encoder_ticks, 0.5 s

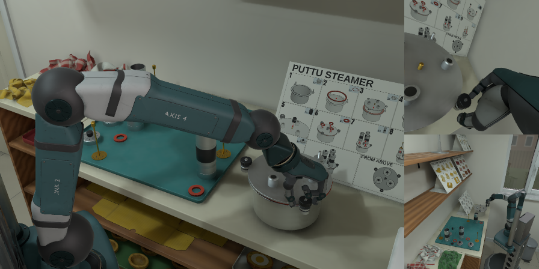R joints 19 4 108 31 0, 553 -154 137, 0 0 -100, 94 -33 0, 21, tips 15 23 124, 15 74 125, 7 43 74. Torso joints 474. Base. Camera 60 -690 781, 35 75 -56, 90 -43 -2
2264,2091,3279,2402,2049,21,15,23,124,15,74,125,7,43,74,474,0,0,2048

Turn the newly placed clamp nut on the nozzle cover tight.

2275,2136,3226,2408,2046,19,16,23,124,15,71,125,7,43,75,474,0,0,2048
